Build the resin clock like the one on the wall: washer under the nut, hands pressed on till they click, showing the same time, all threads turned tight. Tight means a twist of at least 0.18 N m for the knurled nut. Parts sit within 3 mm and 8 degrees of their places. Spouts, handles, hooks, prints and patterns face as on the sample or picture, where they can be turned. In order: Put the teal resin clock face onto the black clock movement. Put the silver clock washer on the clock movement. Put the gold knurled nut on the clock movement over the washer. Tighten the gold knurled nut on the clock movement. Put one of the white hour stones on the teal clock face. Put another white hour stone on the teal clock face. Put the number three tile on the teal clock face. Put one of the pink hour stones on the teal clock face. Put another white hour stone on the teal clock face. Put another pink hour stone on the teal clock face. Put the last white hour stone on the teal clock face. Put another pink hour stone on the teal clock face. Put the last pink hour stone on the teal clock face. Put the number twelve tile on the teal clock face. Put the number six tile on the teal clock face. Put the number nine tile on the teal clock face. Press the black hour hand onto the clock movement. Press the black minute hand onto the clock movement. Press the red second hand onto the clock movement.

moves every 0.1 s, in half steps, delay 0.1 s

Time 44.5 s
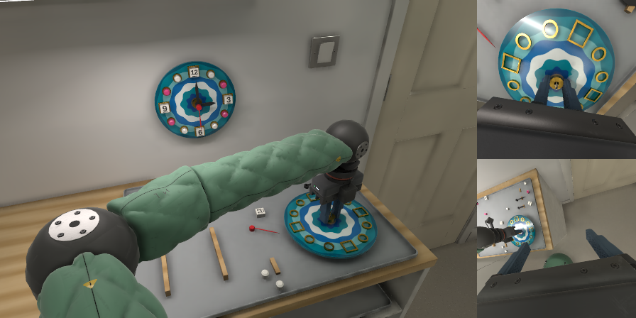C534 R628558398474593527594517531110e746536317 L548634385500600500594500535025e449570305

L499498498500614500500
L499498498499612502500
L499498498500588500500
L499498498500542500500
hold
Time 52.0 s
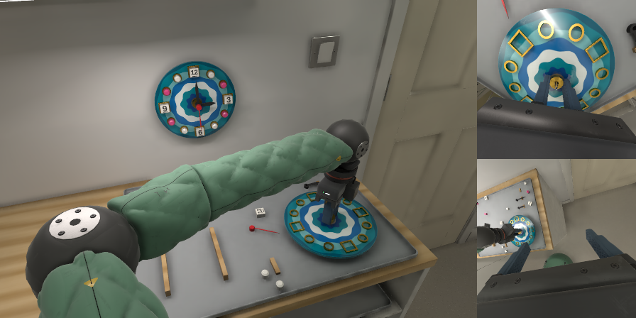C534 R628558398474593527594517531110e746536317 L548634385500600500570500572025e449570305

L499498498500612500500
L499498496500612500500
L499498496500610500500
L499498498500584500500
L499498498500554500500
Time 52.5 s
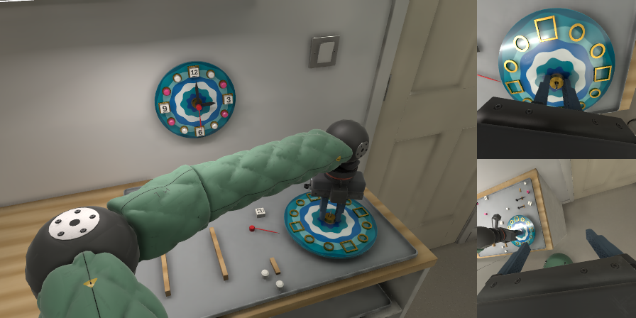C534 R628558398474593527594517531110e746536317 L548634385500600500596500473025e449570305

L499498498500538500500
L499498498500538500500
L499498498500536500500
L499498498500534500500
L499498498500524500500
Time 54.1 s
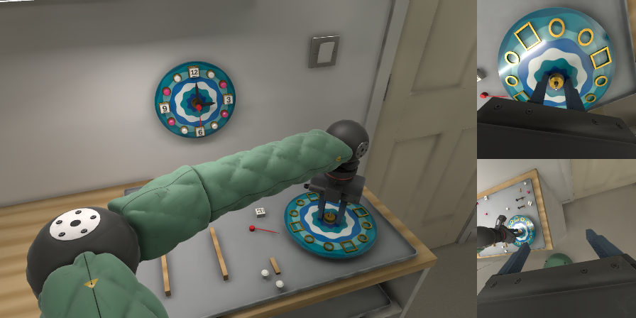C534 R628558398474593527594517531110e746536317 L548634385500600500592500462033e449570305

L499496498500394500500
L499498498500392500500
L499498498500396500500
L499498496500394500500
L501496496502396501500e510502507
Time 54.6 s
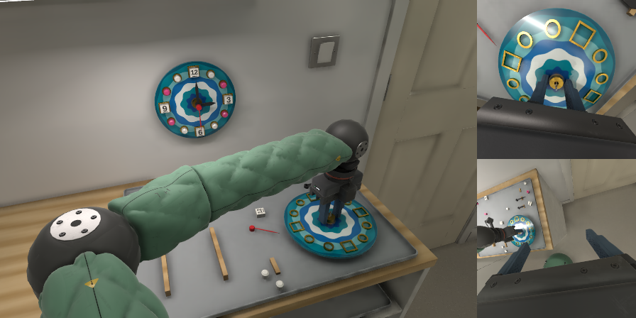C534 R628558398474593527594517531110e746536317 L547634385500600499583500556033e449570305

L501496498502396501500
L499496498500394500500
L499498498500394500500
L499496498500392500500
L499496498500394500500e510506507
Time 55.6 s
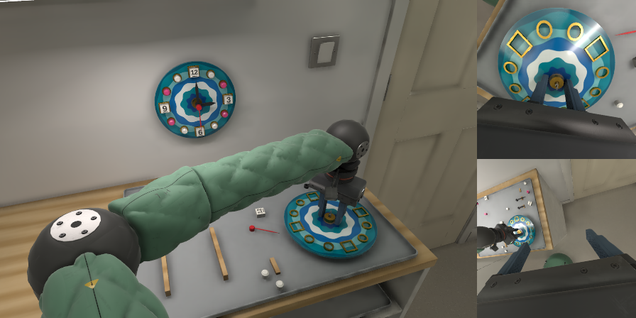C534 R628558398474593527594517531110e746536317 L548634385500600500412500548033e449571305

L499496498500394500500
L499496498500394500500
L499496498500396500500
L501498496502394501500
L501498496502394501500e510504507
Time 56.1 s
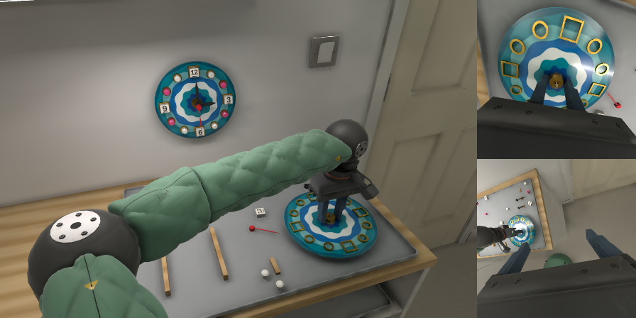C534 R628558398474593527594517531110e746536317 L547634385500600500412500453033e449571305

L501496498500396500500
L499496498500396500500
L499498498500394500500
L499496498500400500500
L499496498500430500500
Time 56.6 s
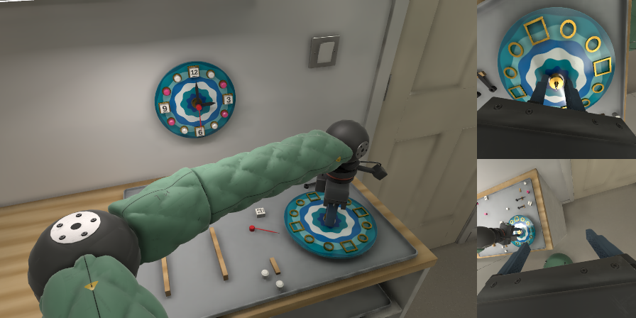C534 R628558398474593527594517531110e746536317 L548634385500600500490500401033e449571305

L501498496500470500500
hold
hold
L499496498501502498467
hold
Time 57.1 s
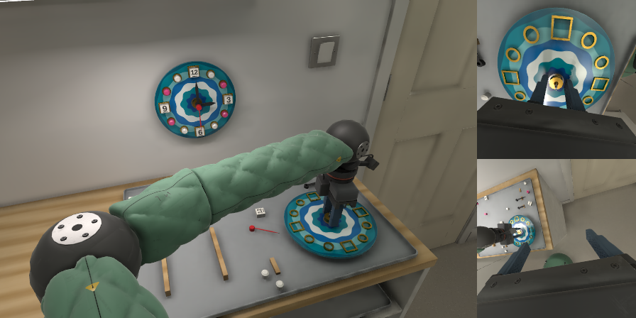C534 R628558398474593527594517531110e746536317 L548634385500600500512500401033e449572305

L499498498500500500500
L499498498
hold
L499498498500504500500
L499498498500512500500
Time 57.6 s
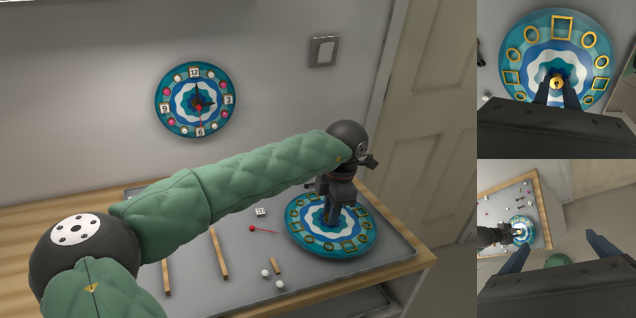C534 R628558398474593527594517531110e746536317 L548634385500600500512500401025e449572305

L499498498500546500500
L499498498502586501500
L499498498502608501500
L499498498500612500500
L499498498500614500500
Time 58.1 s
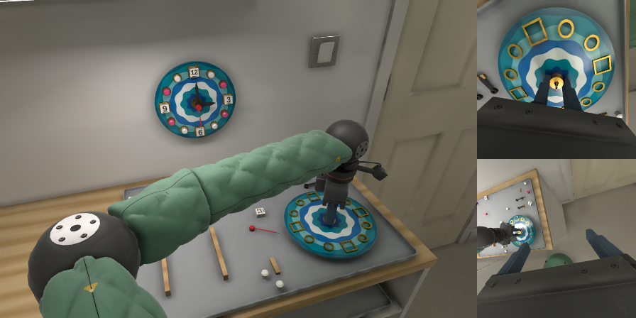C534 R628558398474593527594517531110e746536317 L548634385500600500458500409025e449572305

L499498498502612501500
L501498498502586501500
L501498498500558500500
L501498498500540500500
L499498498501536498500
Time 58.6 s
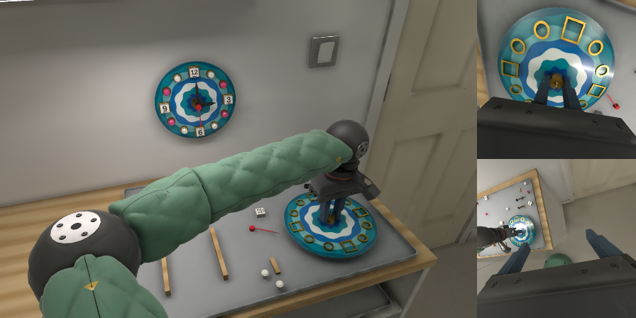C534 R628558398474593527594517531110e746536317 L548634385500600500404500472025e449571305

L499498498501536498500e508498507
L499498498500538500500
L501498498500558500500
L501498498500588500500
L501498498502606501500
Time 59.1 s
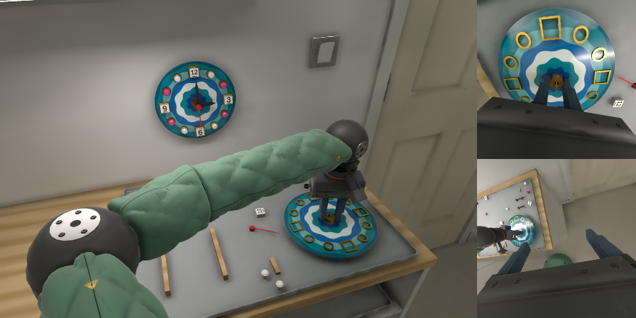C534 R628558398474593527594517531110e746536316 L548634385500600499402500522025e449570305

L499498498501608498500
L499498498500588500500
L501498498502562501500
L501498498500542500500
L501498498501536498500
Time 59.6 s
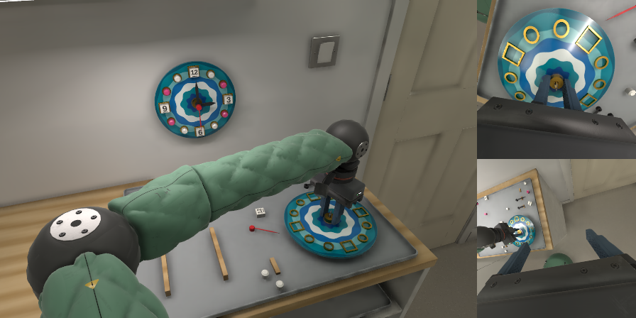C534 R628558398474593527594517531110e746536316 L547634385500600500446500584025e449570305

L501498496501536498500
L501498496500538500500
L501498496500556500500
L501498496500586500500
L501498498500604500500
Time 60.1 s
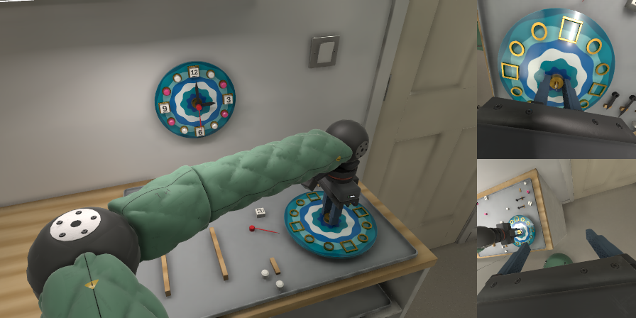C534 R628558398474593527594517531110e746536316 L547634385500600500480500598025e449570305

L501498498500612500500
L499498496501612498500e505500504
L499498496501612498500
L499498496500612500500
L501498496500614500500
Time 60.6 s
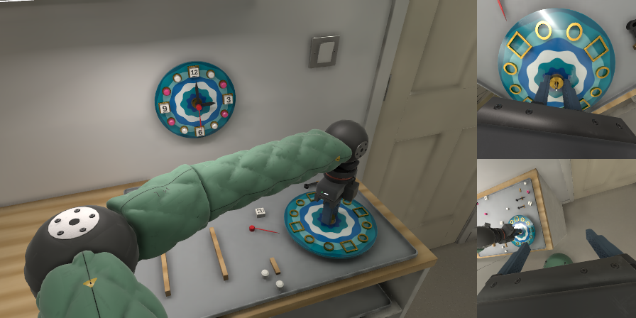C534 R628558398474593527594517531110e746536316 L547634385500600500572500569025e449569305

L501498496500610500500
L501498496500610500500
L499498496500612500500
L499498496500610500500
L499498498500584500500
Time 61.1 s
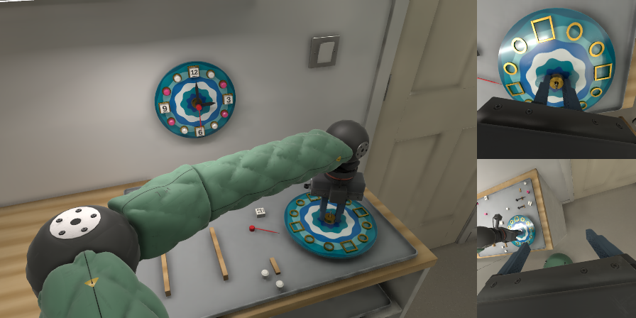C534 R628558398474593527594517531110e746536316 L548635385500600500596500472025e449569305

L499498498500540500500
hold
hold
L499498498500500500510
L499498498500500500508
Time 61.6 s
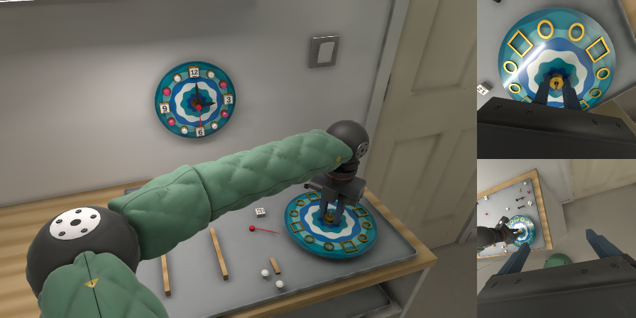C534 R628558398474593527594517531110e746536316 L548635385500600500578500438025e449570305

hold
hold
L499496496500490500500
L501496496500452500500
L501496498500414500500
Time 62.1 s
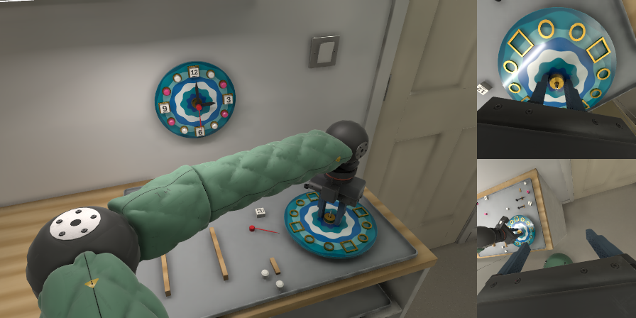C534 R628558398474593527594517531110e746536316 L547635385500600500583500444033e449570305

L499498498501398498500
L499498498502396499500
L499496498500396500500e510500507
L501496498500396500500
L501496498500394500500
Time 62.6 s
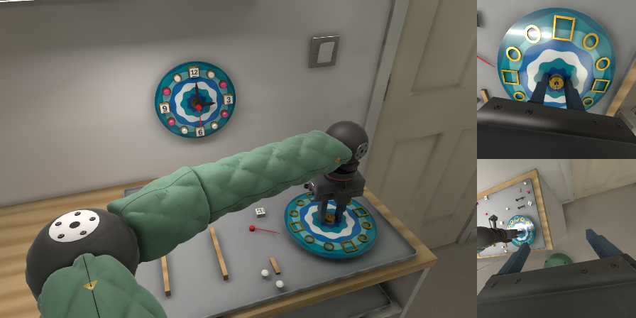C534 R628558398474593527594517531110e746536316 L548635385500600500597500525033e449570305

L499498496500394500500
L499496498500394500500
L499496498502394501500
L499496498502396501500
L499496496501396498500
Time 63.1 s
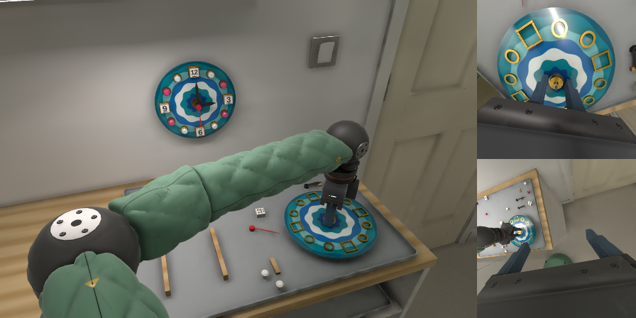C534 R628558398474593527594517531110e746536317 L548635385500600500532500595033e449570305

L499498496501396498500
L499498498500396500500
L501496498500394500500e510500507
L501496498500394500500
L499496498500396500500
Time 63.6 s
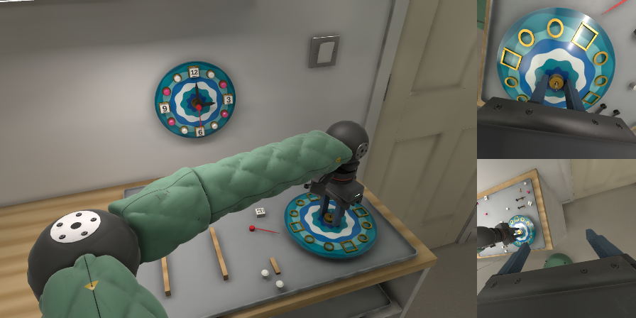C534 R628558398474593527594517531110e746536317 L548635385500600500439500579033e449570305

L499498498500394500500
L499498498502394501500
L499496498502396501500
L499496496500394500500
L499496496500394500500
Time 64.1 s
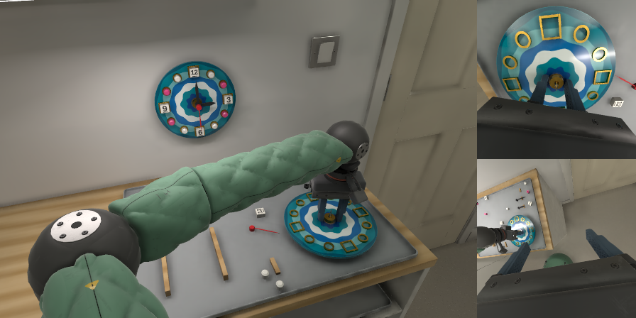C534 R628558398474593527594517531110e746536317 L547635385500600500400500495033e449571305

L501496498500396500500
L501496498500394500500
L501498498500396500500
L499498498502396501500
L499498496502394501500
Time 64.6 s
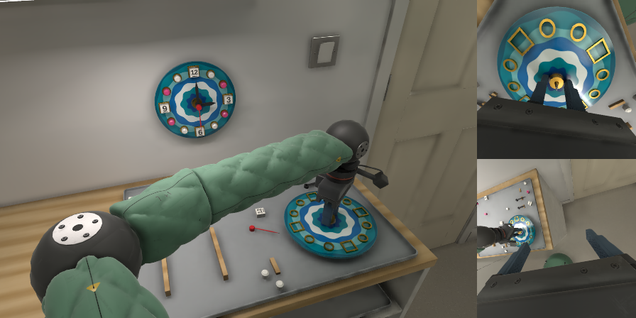C534 R628558398474593527594517531110e746536317 L548635385500600500449499414033e449572305

L499496496501404498500
L499496498501440498500
hold
hold
L501498498500500500467
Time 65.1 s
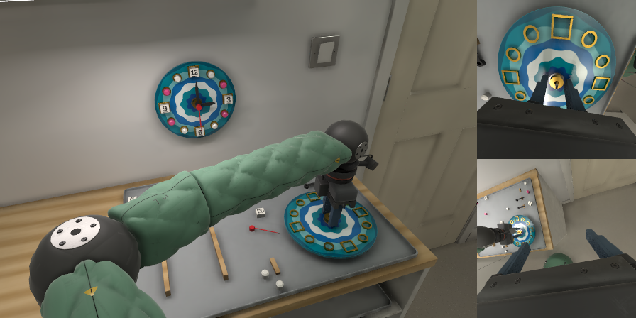C534 R628558398474593527594517531110e746536317 L547635385500600500512500401033e449573305

hold
hold
hold
hold
hold
hold
